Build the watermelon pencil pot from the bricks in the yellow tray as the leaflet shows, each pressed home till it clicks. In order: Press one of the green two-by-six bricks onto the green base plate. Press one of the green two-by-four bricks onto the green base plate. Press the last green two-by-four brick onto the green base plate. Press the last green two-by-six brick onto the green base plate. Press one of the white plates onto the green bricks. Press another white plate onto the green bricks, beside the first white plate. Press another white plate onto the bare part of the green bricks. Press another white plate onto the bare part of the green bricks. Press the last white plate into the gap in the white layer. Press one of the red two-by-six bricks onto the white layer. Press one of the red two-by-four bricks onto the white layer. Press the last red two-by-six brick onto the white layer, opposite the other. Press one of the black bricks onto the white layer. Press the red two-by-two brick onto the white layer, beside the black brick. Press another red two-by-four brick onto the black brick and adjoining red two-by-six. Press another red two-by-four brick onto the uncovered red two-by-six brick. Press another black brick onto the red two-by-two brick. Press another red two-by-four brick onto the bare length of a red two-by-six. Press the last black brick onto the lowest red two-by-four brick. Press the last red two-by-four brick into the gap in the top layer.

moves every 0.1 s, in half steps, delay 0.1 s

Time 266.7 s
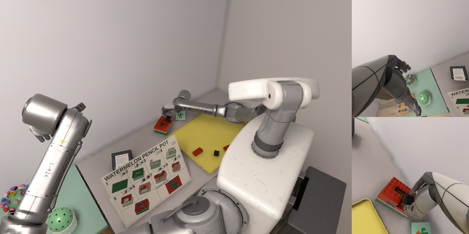C543 R486754521502600507408500539015t515529634i517571635m507549568r489547560e581693460 L404635363500600500579500438104t509510633i525388635m506387635r489387631e422628269

R502508498
R502506498
R502504498
hold
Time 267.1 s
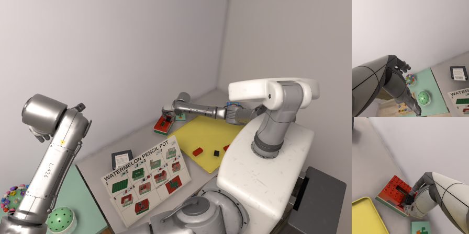C543 R486756520504600509408500539015t515529634i517571635m507549568r489547560e580694459 L404635362500600500579500438104t509510633i525388635m506387635r489387631e422628269

hold
hold
hold
R500496498496500500500
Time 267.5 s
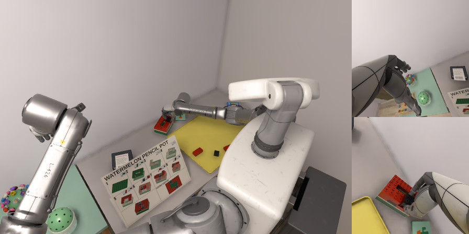C543 R486757520504600509408500539015t515529634i517571635m507549568r489547560e580694459 L404635362500600500579500438104t509510633i525388635m506387635r489387631e422628269

R498496498494500502500
hold
R502500498
R504502498494500502500
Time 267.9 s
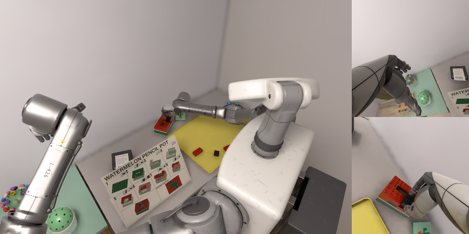C543 R485756520503600507408500539015t515529634i517571635m507549568r489547560e580694460 L404635363500600500579500438104t509510633i525388635m506387635r489387631e422628269

R504502500488500504500
R502504502490500504500
R502506502492500504500
R502508500
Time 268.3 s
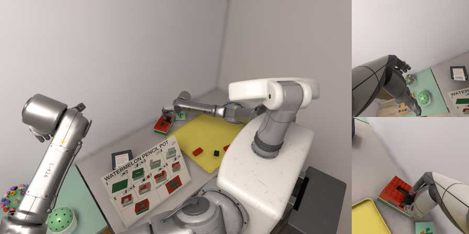C543 R485758520501600500408501539015t515529634i517571635m507549568r489547560e579692460 L404635362500600500579500438104t509510633i525388635m506387635r489387631e422628269

R502508498
R502508498
R502506498
hold
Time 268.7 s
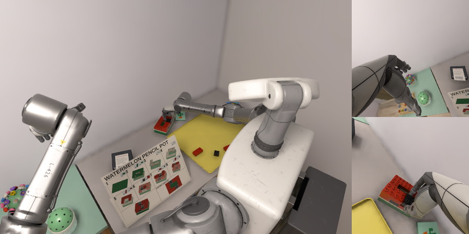C543 R485760520500600498408501539015t515529634i517571635m507549568r489547560e578693460 L404635362500600500579500438104t509510633i525388635m506387635r489387631e422628269

hold
hold
Rt505524492i502478492
hold
hold
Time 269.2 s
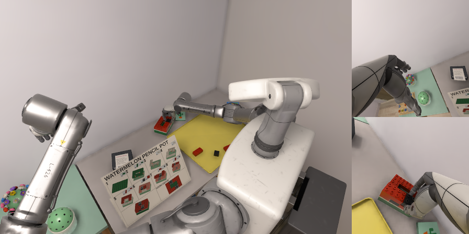C543 R485760520500600498408500539015t515529634i517571635m507549568r489547560e578693460 L404635362500600500579500438104t509510633i525388635m506387635r489387631e422628269

R502502500
R502508500
R502512498
R502516498
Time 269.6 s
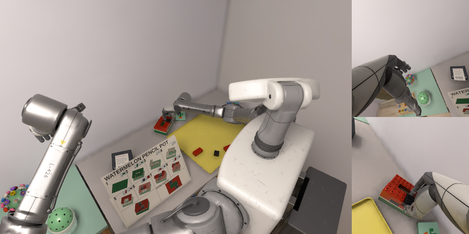C543 R485761520500600499408500539015t515529634i516570635m507549568r489547560e577693460 L404635362500600500579500438104t509510633i525388635m506387635r489387631e422628269

R502516500
R504516498
R504518498
R504520500
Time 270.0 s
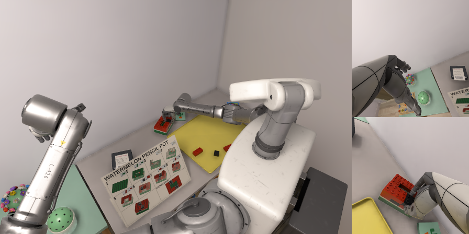C543 R485762520500600499408500539015t515529633i516570635m507549568r489547560e576693460 L404635362500600500579500438104t509510633i525388635m506387635r489387631e422628269

Rt502525493i504477492
Rt502525493i504477492
Rt502525493
Rt502525493
Rt502525493
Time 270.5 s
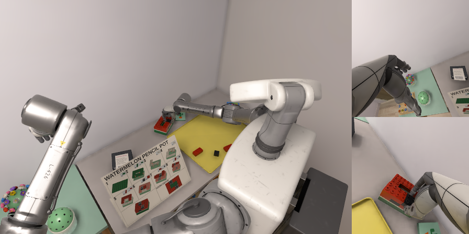C543 R485762520500600499408500539015t515528633i516569634m507549568r489547560e576693460 L404635362500600500579500438104t509510633i525388635m506387635r489387631e422629269

Rt502525493
R504516498t502519495i503483495
R504508498t501507499i501494499
R506498498t500499500i500501500
R504498498
R504498498t500499500
Ri500501500
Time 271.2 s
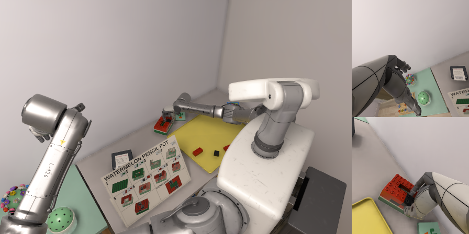C543 R485761521500600498408501539018t515526634i517571635m507549568r489547560e577693460 L403635363500600500579500438104t509510633i525388635m506387635r489387631e422629269

R504494498t500498500i500502500
R502484498t500496500i500504500
R504470496t500497500
R514456482500504500500t500499500i500503500m500499503r500499502
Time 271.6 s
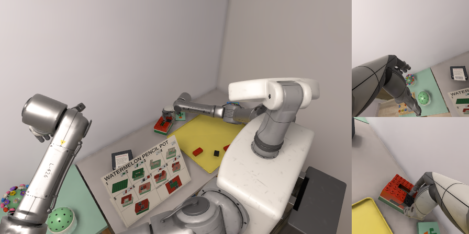C543 R485760520500600499408500539021t514524634i516574635m507549568r489547560e578693460 L404635362500600500579500438104t509510633i525388635m506387635r489387631e422628269

R529448467500508500500t500499500i500503500m500498507r500498506
R549466443500514500500t500498500i500504500m500498508r501497507
R564494424500518500500i500504501m500499507r501498507
R572510416500520500500m500500505r500499505
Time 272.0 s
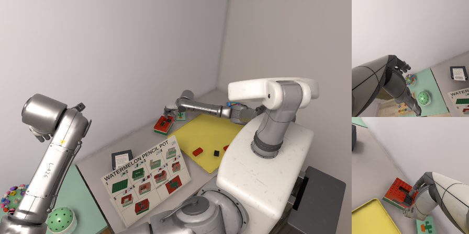C543 R491751513500600499411500545024t514522634i516578635m507547574r489545566e590695459 L404635363500600500579500438104t509510633i525388635m506387635r489387631e422628269

R572514414500520500500m500501504
R570514414500520500500
R570516414498522500500r500500501
R570516416498522500500e564532432
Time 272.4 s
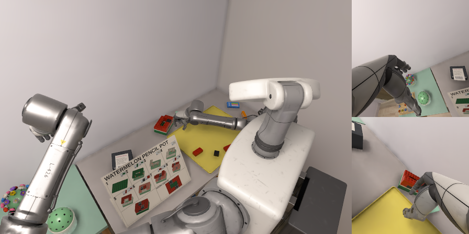C543 R506754495499600500418499558027t514521634i516581636m507547580r489544571e609705446 L404635362500600500579500438104t509510633i525388635m506387635r489387631e422628269

R570516416500520498500
R572516414500520498500
R570516414500520498500
R564524424500518500500
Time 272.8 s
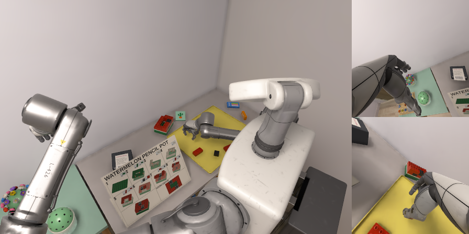C543 R522757477499600500429499570027t514521634i516581636m507547580r489544571e623712429 L404635362500600500579500438104t509510633i525388635m506387635r489387631e422628269

R554532435500516500500
R535532457500510498500
R517528478500506498500
R506518494
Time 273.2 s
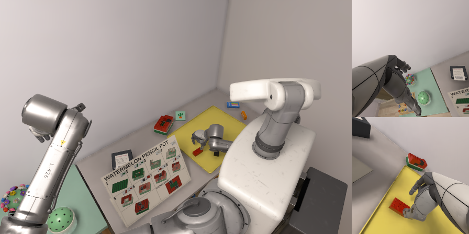C543 R533762464499600501437499578027t514521634i516581636m507547580r489544571e631716412 L404635362500600500579500438104t509510633i525388635m506387635r489387631e422629269

hold
hold
hold
hold
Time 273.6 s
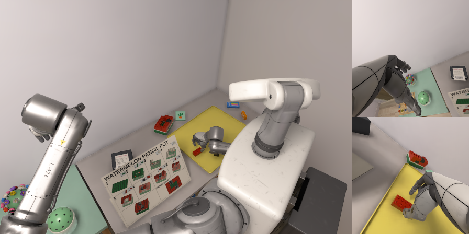C543 R533765463500600501438499579027t514521634i516581636m507547580r489544571e631716410 L403635363500600500579500438104t509510633i525388635m506387635r489387631e422629269

R502506498
R500514498500498500500
R500522498
R500524498t500501501i500497500
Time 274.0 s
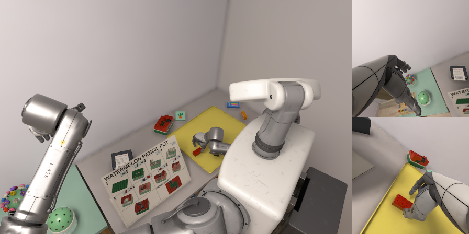C543 R533766463500600501438500578027t514521634i516581636m507547580r489544571e631716410 L404635362500600500579500438104t509510633i525388635m506387635r489387631e422629269

R502522498t501504501i500494500
R502516498i500494500
Rt501505500i500494500
Rt501505500i500494500
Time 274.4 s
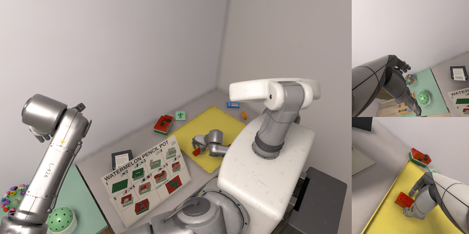C543 R533771463500600500437500578022t514524634i517576636m507547580r489544571e630717409 L404635362500600500579500438104t509510633i525388635m506387635r489387631e422629269

Rt501505500i500494500
Rt500502500
Rt501509498i501490497m500500499r500500499
Rt502518495i503482494m500500496r500500497
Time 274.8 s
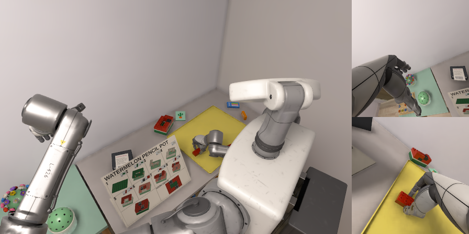C543 R533771463500600501437500578017t515527635i516571636m507547580r489544571e630717408 L404635362500600500579500438104t509510633i525388635m506387635r489387631e422629269

R502490498t502526492i504476491
R502478498t502525492m500500497r500500497
R502458500t502526492i503476491m500500497r500500497e505490520
R502440500t502525492m500500497r500500497
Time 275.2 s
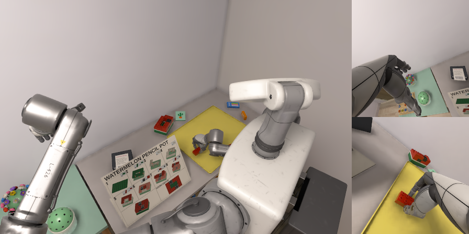C543 R533768463500600501437500578014t515528634i517570635m507547576r489544568e631717409 L404635362500600500579500438104t509510633i525388635m506387635r489387631e422629269

R502432500t502525492m500500497r500500497
R502432500t502525492m500500497r500501497
R500450498t502525492m500500497r500501497
R500470500t502525492m500500497r500501497
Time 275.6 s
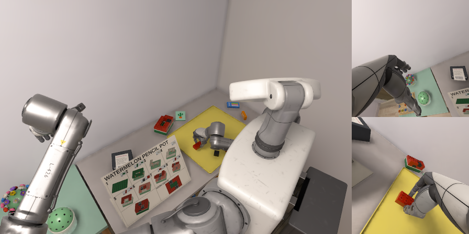C543 R533754463500600501437499578014t515528634i516570635m507548572r489544564e632714413 L404635362500600500579500438104t509510633i525388635m506387635r489387631e422628269

R502486500t502525492m500500497
Rt502525492m500501498r500501498
Rt502525492m500501498r500502499
Rt502525492
Rt502525492
